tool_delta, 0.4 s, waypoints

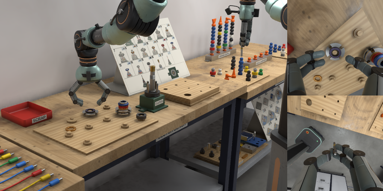R 398 333 1616, 0 100 1, 37 -1 93, 0, tips 0 -8 145, 12 8 147, -12 0 145. L -186 519 1394, 1 100 0, 99 -1 12, 47, tips 0 33 133, 12 -31 131, -12 -31 131. Base. Camera 567, 0 33 94, 100 -1 0

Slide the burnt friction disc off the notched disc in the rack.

R500500500500500500500t500507497i500491496m500498499 L500500505500500500495t500496497i500504499m500504498 B500500500
